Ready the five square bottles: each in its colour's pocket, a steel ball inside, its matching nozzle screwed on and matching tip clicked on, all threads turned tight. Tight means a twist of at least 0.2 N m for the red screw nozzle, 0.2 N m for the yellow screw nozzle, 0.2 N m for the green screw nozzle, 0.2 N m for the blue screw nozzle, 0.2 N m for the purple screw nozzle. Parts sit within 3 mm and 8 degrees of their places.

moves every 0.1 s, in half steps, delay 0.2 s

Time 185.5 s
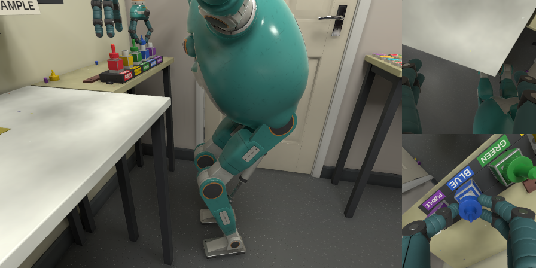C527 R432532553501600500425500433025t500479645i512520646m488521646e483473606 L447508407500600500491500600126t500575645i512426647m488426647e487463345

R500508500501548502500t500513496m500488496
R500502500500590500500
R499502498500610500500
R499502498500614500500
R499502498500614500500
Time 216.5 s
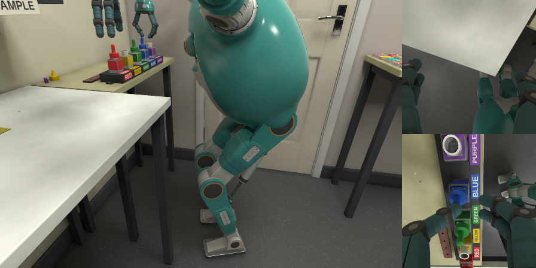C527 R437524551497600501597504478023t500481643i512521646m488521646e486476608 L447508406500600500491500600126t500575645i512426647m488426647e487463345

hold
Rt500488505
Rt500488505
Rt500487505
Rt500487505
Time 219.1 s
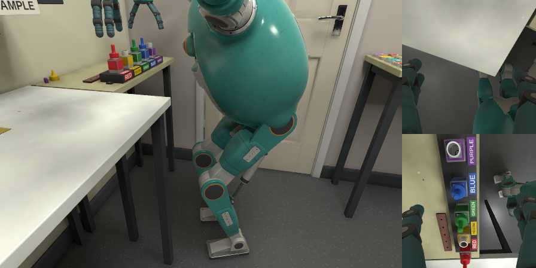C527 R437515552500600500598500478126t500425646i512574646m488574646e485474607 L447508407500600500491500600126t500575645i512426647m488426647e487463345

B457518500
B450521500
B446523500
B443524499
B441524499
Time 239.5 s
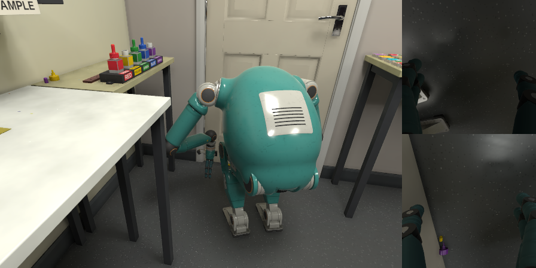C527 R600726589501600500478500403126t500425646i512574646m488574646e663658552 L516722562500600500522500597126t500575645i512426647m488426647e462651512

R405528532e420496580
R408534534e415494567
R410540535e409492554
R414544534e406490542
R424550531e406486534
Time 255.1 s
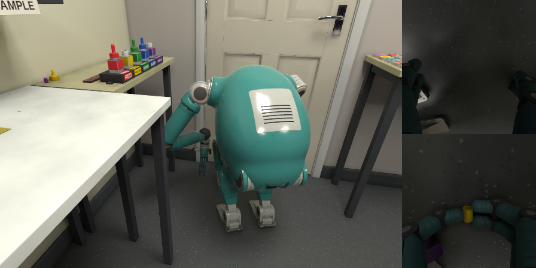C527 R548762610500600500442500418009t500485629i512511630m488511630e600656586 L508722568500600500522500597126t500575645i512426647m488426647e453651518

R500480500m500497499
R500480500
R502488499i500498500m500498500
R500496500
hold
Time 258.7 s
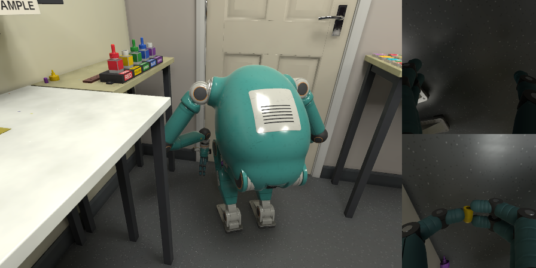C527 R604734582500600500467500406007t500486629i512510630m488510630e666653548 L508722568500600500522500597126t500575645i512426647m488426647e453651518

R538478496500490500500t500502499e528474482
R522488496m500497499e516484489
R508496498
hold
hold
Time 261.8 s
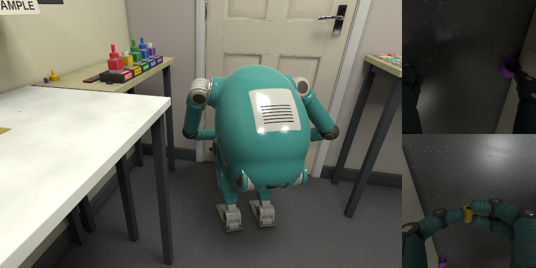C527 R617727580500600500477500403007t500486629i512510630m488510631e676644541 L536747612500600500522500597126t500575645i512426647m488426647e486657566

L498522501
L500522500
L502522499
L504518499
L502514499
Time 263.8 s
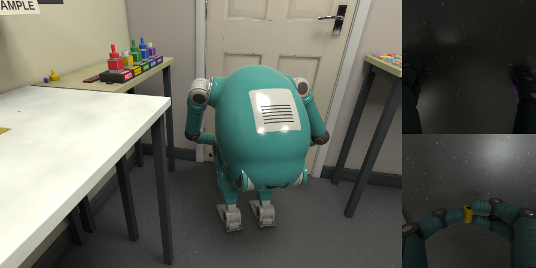C527 R612747582500600500478500403007t500486629i512510631m488510631e666653543 L536756608500600500522500597126t500575645i512426647m488426647e490659564

R487546506 L509500487e495498505
R491540505 L511500487
R492530502i500498498 L509500489
R496520501e489506511 L511500489
R498514501 L512500491
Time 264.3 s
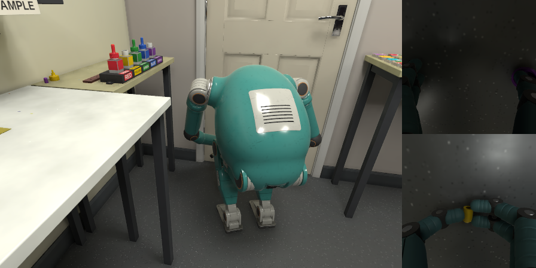C527 R610759583500600500478500403007t500486629i512510631m488510631e658658546 L538756604500600500522500597126t500575645i512426647m488426647e488659564

R501510502 L512500492
R500506500 L512500492
L513500494
L511500495
L508500498
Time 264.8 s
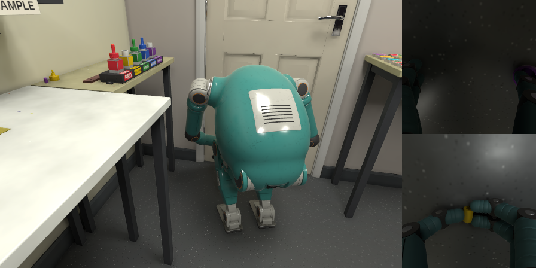C527 R609762584500600500478500403007t500486629i512510630m488510630e656659547 L542756601500600500522500597126t500575645i512426647m488426647e490659563

Rt500504499i500498500 L506500498
Rt500503499 L501496498
L497490497
L495480495
Rm500497498 L495468497
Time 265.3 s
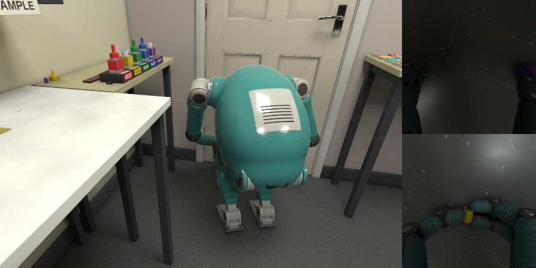C527 R609762584500600500478500403007t500486629i512510630m488510630e656659547 L543755601500600500522500597126t500575645i512426647m488426647e491660563

Rt500504498i500497499m500496498 L496460499
L499460498
L500476500
R500502500t500502500i500499500m500497499
hold
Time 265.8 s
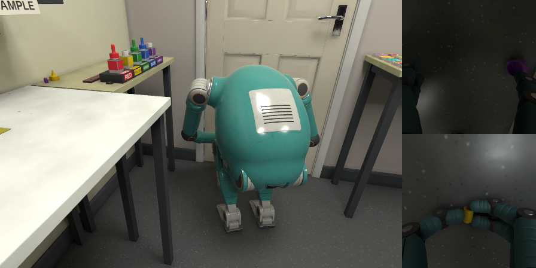C527 R609762584500600500478500403006t500486629i512509630m488510630e656659547 L542747600500600500522500597126t500575645i512426647m488426647e485659562

Rt500503499 L500500500
Rt500502499m500498499 Lt500496500i500504500m500504500
Rt500501500i500499500m500499500 L501500502500496500500t500488500i500512500m500512500
R500502500500502500500t500499500i500501500m500501500 L501500504500492500500t500488500i500512500m500512500
Rt500498500i500502500m500502500 L502498508499484498500t500490500i500511500m500511500
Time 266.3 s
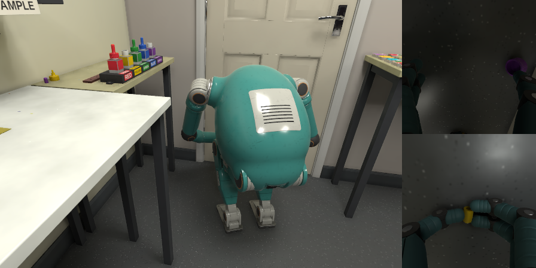C527 R609762584500600500478500403007t500486629i512509631m488510630e656659547 L542746600500600500522500597126t500574646i512427647m488427647e485659562

R499502498500498500500t500497500i500504500m500504500 L503498512499476498500t500493500i500511500m500511500
Rt500496500i500505500m500505500 L504498514501470498500t500495500i500511500m500511500e505500505
R500500500t500488501i500515500m500512500 L504498515502468499500t500495500i500511500m500511500e501496512
Rt500487501i500515500m500512500 L502498516502470499500t500494500i500511500m500511500e505498509
R501498502t500488501i500510500m500508500 L504500515501470498500t500492500i500511500m500511500e509500502
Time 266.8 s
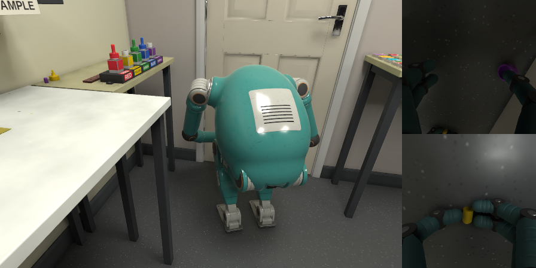C527 R609762583500600500478500402015t500482629i512513630m488514630e656659547 L543745603501600501501499600092t500558646i512448647m488448647e486659562

R501494502t500492501i500502500m500503500 L504500515501470498500t500491500i500511500m500511500e507498504
R500486500t500497500 L504500515499470498500t500491500i500512500m500512500e505496511
R500478500t500505499 L504500515499468498500t500491500i500505500m500505500e506498509
R500476500 L504502514502468499500t500492500i500505500m500505500e509500502
R500486500500496500500t500505500 L504502514502470499500t500492500e508498506
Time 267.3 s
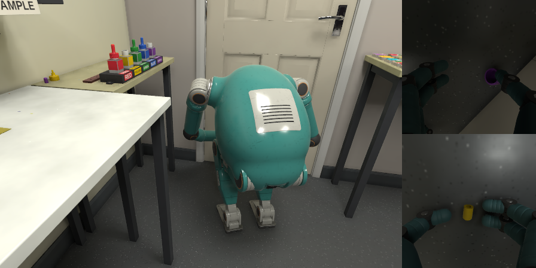C527 R609760583500600500478500402038t500469630i512524630m488524630e657658547 L544745607502600502472498596064t500546646i512465647m488465647e487658564

R500496500499490498500t500503500 L502502516501470498500t500498499i500504499m500504499e505496511
R498498501500482500500 L504504515501470498500t500486497i500513497m500513497e506498509
R498498499500474500500 L504502515501470498500t500497500i500501500m500501500e509498510
R498498499500470500500 L504502515500468500500t500487498i500507499m500507499e508494512
R500498500500468500500 L504504514500468500500t500501501i500494501m500494501e509496510
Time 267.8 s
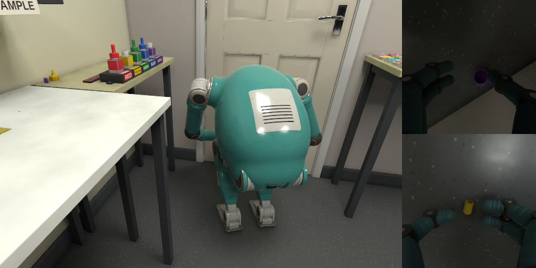C527 R609757583500600500488500401032t500475629i512524630m488524630e659657548 L545746611503600505445498584042t500533645i512473645m488473645e489658566

R499498498500468500500 L504504514501470498500e509496510
R498498499500468500500 L504502515501470498500e508494512
R498498501500466500500 L504504515501470498500e511496509
R499498498498466501500 L504504514501470498500t500501500e511498509
R500496500498468501500 L504502515502470499500e510494514
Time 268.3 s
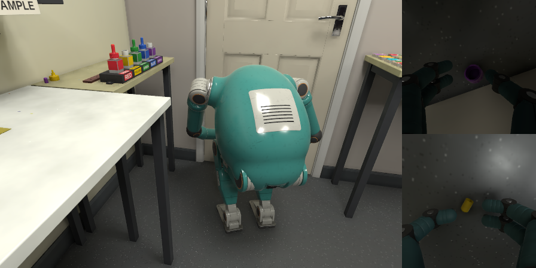C527 R609757583500600500519500402032t500475629i512524630m488524630e661656553 L546747616502600507423498564046t500532646i512469646m488469646e492656570

R498498499500468500500 L504504514500474500500e511496509
R498498501500468500500 L501504510500480500500e509500502
R498498501500468500500 L500502506502488499500e504500499
R499498498500468500500 L501500502
R499498498500468500500 L502500499500498500500
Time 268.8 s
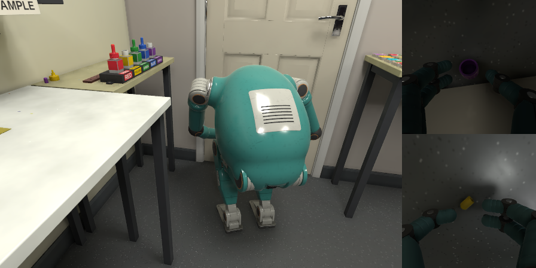C527 R608756583500600500548500412032t500475629i512524630m488524630e663654559 L547748619502600508410498544047t500533646i512468646m488468646e495656572

R498498499500468500500
R498498499500472500500 L500500500
R500498500500480500500
R500498500500486500500
hold
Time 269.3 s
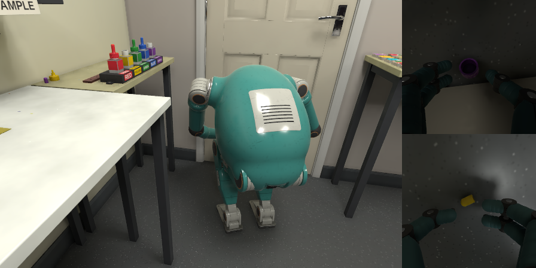C527 R608755583501600500571500430032t500475629i512524630m488524630e664652564 L547748619501600509409498542047t500533646i512468646m488468646e495655572

R500500500
hold
hold
R500508500498498501500 L501510502
R498516501 L499520504
R498522501 L501526504
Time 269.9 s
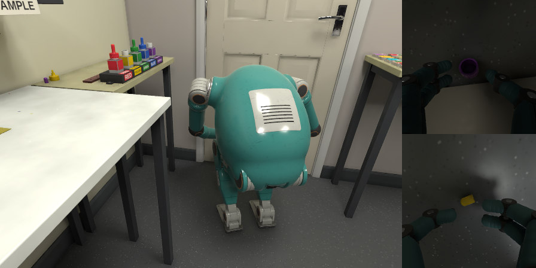C527 R608755583500600500574500433032t500475629i512524630m488524630e664652565 L547748619501600509409498542047t500533646i512468646m488468646e495655572

R500524500 L501530502
R500520500 L502526499e517494510
R500514500 L500518500e510492514
R500510500 L500512500
R500506500 L500508500
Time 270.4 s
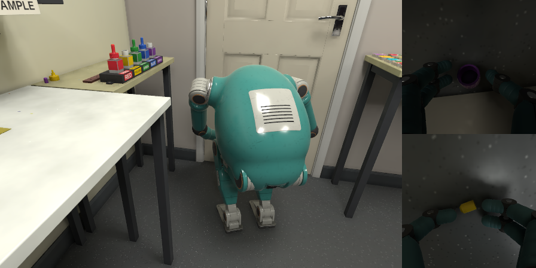C527 R608761583500600499575499434032t500475629i512524630m488524630e661654565 L547755620501600509409498542047t500533646i512468646m488468646e500655573

hold
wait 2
R500502500t500504500i500495500m500495500 Lt500495500i500508500m500508500
R500502500500502500500 L500500500500502500500i500510500m500510500
R500502500500500500500m500495500 Lt500495500i500505500m500505500
Rt500503500i500495500m500495500 L501500502500498500500t500495500i500504500m500504500
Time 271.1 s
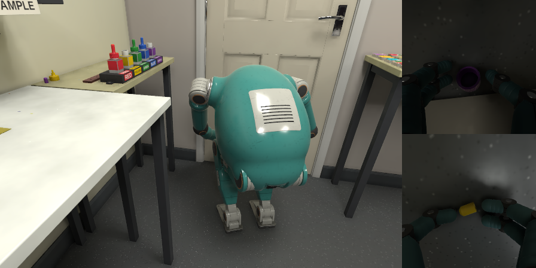C527 R608762583500600499575499434030t500476629i512523630m488523630e660654565 L547756620501600509409498542045t500532646i512470646m488470646e502655574

Rm500495500 Lt500498500i500500501m500500501
Rt500503500i500496500 Lt500497499i500503499m500503499
Rt500503500 Lt500497500i500502500m500502500
Rt500499500i500500501m500500501 Lt500497499i500503499m500503499
Rt500501500i500499500m500498500 Lt500494499i500504499m500504499
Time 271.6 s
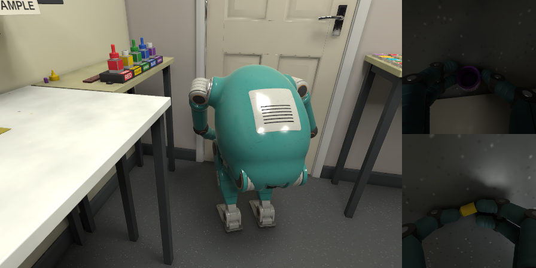C527 R608762583500600500575500434018t500481629i512516630m488515630e660654565 L547756620501600509409498542032t500525645i512477647m488477647e502654574

Rt500503499i500497499m500497499 Lm500505499
Ri500497499 Lt500495499i500503500m500506499
R500500500t500504499i500496499m500497499 Li500503500
R500496500 L500496500i500502500m500506499
R500492500 L500492500t500498499i500499500m500505499
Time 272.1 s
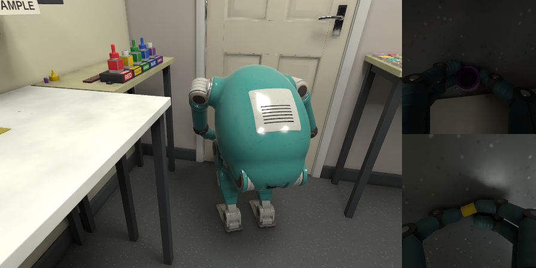C527 R608762583500600499575499434015t500482629i512515630m488513630e660654564 L547756620501600509409498542026t500522645i512481645m488477646e502654574

R500488500m500499500 L499488498t500499500m500504499
R500484500t500501500 L499484498
R500482500i500497499m500500501 L500482500t500499500i500498500m500503499
R500484500m500501501 L498482501t500499500
R500490500t500500499 Li500499501
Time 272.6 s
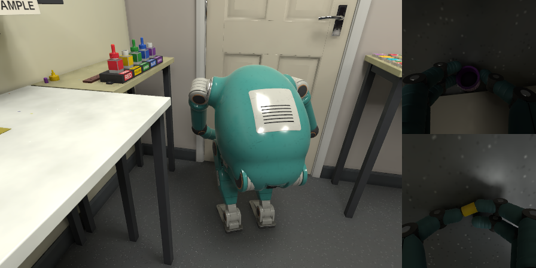C527 R608760583500600499575500434012t500483629i512515631m488511629e662654565 L547754620502600509409498542027t500523645i512481646m488477647e499655574

Ri500498499
L500500500
Rt500501500m500501500
R500498500 L500498500m500502500
R500492500 L499492496
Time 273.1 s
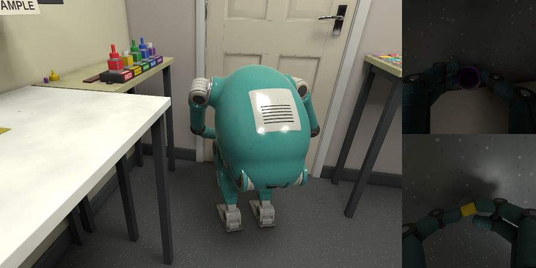C527 R608757583500600499575499434014t500482629i512515631m488511630e663653565 L547751620501600509409498542028t500524646i512480647m488478647e497654574

R500482500e510490508 L498482492t500499500i500499500
R500466500 L496468485
R501458502 L496458478
R500464500 L495464481
R500476500 L497474488
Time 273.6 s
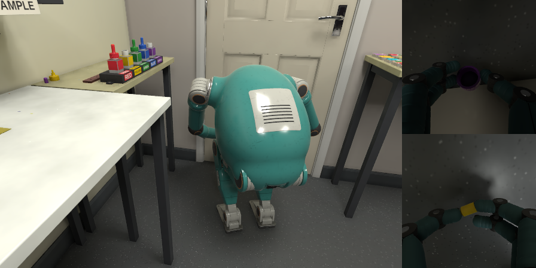C527 R608753583500600500575500434014t500482629i512514631m488512630e665651566 L547747618502600509409498542028t500524646i512479647m488478647e493654573

R500488500 L498488494
hold
L500500500
hold
hold
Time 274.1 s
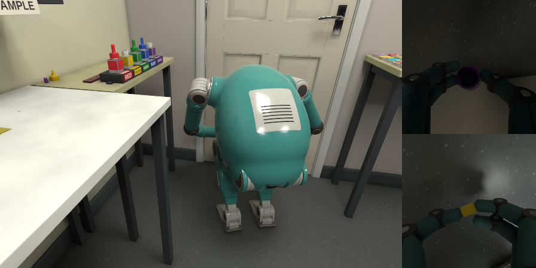C527 R608747583500600499575499434014t500482629i512514631m488512630e668649566 L546741615501600509409498542029t500524646i512479647m488478647e488654572

B497500505
B492499515
B487498526
B482496536
B477496546
B472495554
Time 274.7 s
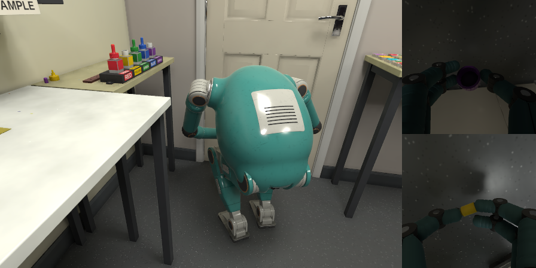C527 R604747581500600499578499438014t500482629i512514631m488512630e666649567 L541741610501600509407498537029t500524646i512479647m488478647e486654565

B468494561
B466493568
B464492572
B462492576
B461492578
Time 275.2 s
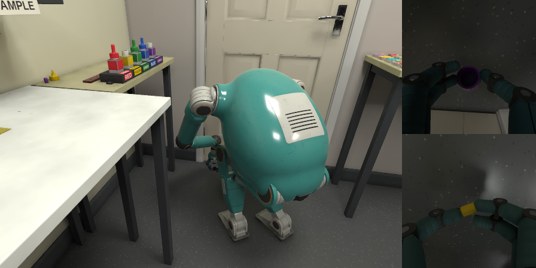C527 R591747572500600500591499458014t500482629i512514631m488512630e655649572 L523741586499600509401498515029t500524646i512479647m488478647e479654532

B461492578
B461492576
B463492574
B465493570
B467493565
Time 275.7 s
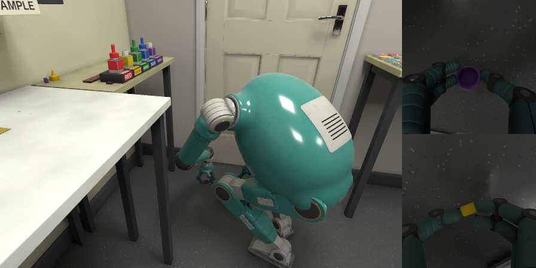C527 R579747558501600500599499483014t500482629i512514631m488512630e639649575 L509741553497600508401498488029t500524646i512479647m488478647e483654485

B471494558
B475495550
B479497541
B484498531
B490498521
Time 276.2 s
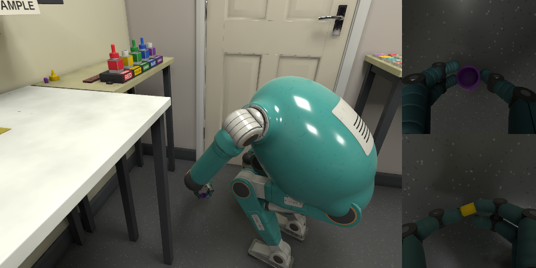C527 R571747542501600500600499509014t500482629i512514631m488512630e626649574 L505741519495600507407498463029t500524646i512479647m488478647e496654450

B495499511
hold
hold
hold
hold
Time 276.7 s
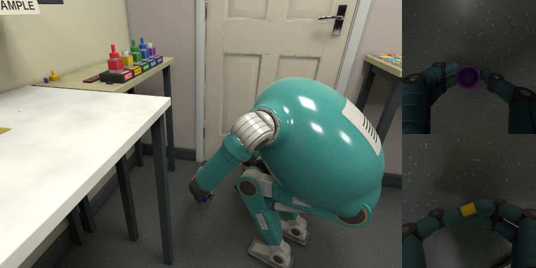C527 R570747538501600500599499514014t500482629i512514631m488512630e622649573 L505741512494600507409498458029t500524646i512479647m488478647e501654440

hold
R500498500 L500498500
R500494500e505496496 L500492500e505498496
R500486500e510490491 L500486500e509492495
R500478500e510484491 L500478500e512484497
R500470500e511476493 L498470501e510478497
R498462501e509470494 L498462501e510470497
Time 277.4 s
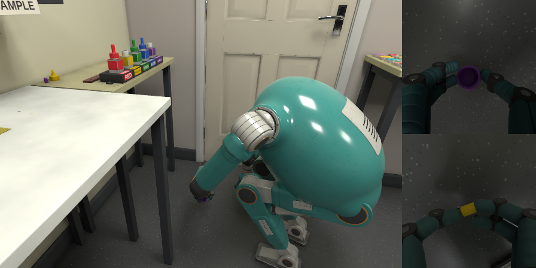C527 R570746538501600500599499514014t500482629i512514631m488512630e623648572 L505740512494600507409498458029t500524646i512479647m488478647e502653439

R498456501e509464494 L498456501e509464495
R498450501e511460493 L500450500501500502500e509460495
R498450501501500502500e509458494 L500450500e510456497
R500454500e506458492 L498452501e510454499
R500460500e504460491 L498458501e511454501
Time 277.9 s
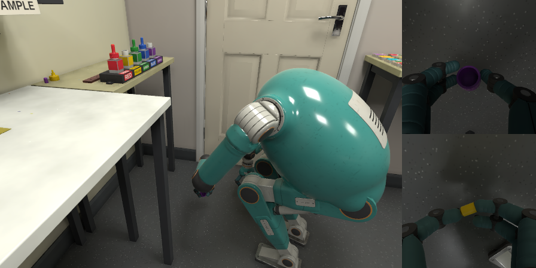C527 R570736539501600500599499514014t500482629i512514631m488512630e625639571 L505730512494600507409498458029t500524646i512479647m488478647e504645438

R498460501e502460491 L501460502e513454503
R498458501e502458491 L501460502e513452503
R500458500e504458491 L498458501e511450501
R500462500e502458491 L498460501e511452501
R500464500e502460491 L500462500e513452503
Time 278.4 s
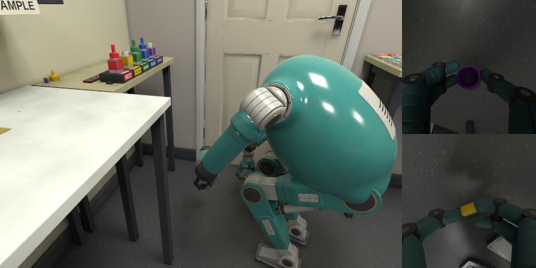C527 R569723539500600500599500514014t500482629i512514631m488512630e627627569 L505717513494600507409497458029t500524646i512479647m488478647e507632439

R500460500e502458491 L500462500e511452503
R500460500e502458491 L500460500e511452503
R500462500e502458491 L500462500e511452503
R500460500e502458493 L500460500e509452502
R500460500e502458493 L500460500e509454502
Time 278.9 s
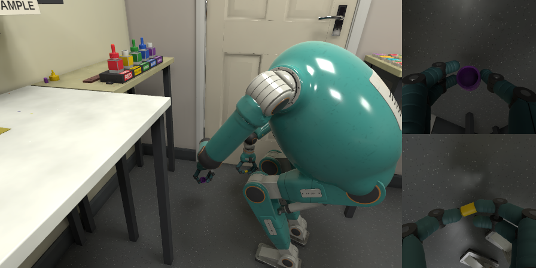C527 R569712539500600500599500514014t500482629i512514631m488512630e628616566 L504706513494600507409497458029t500524646i512479647m488478647e510618439

R500462500e500460494 L500462500e509454504
R500462500e500460494 L500464500e509454504
R500464500e500460494 L502464499e509456504
R500464500e500462494 L502464499e509456502
R500460500e503462495 L500460500e506456500
